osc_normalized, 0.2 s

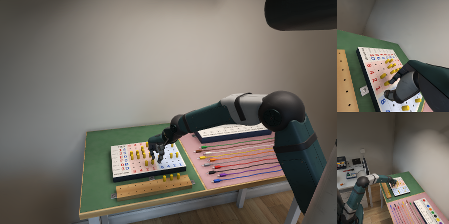R 514 415 74, 1 0 -100, 75 66 1, 10, tips 15 28 124, 15 65 125, 6 43 70. Camera -274 411 692, 89 -5 -45, -4 -100 3

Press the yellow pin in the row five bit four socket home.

[-0.005, -0.003, -0.088, 0.000, 0.000, 0.000, 0.79, 0.000, 0.000, 0.000, 0.000, 0.000, 0.000, 0.001, 0.000, 0.010]
